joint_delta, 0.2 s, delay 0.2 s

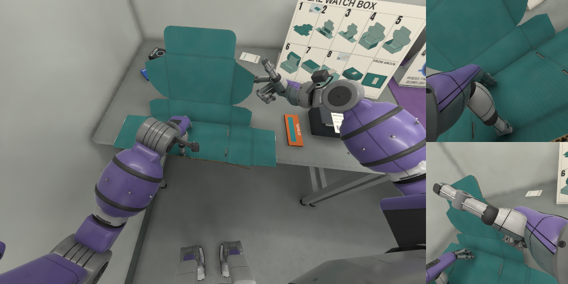R joints 21 47 -13 111 77 -47 42, 455 -152 1002, -1 85 -53, 99 -6 -12, 42, tips 123 19 41, 28 112 121, 5 40 64, -10 37 59. L joints 21 15 -31 114 2 -75 24, 419 55 866, 2 -1 -100, -98 21 -2, 96, tips 16 7 123, 21 -104 125, 4 -107 125, -13 -107 121. Torso joints 510. Base. Head -6 60. Camera 102 -7 1388, 50 -5 -87, -10 -99 0

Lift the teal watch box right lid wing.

R441523526572479514540499t500500500i501498500m500500500r500500500 L497500499492501505500500t502501500i500498500m500503500r500500500 B500500500
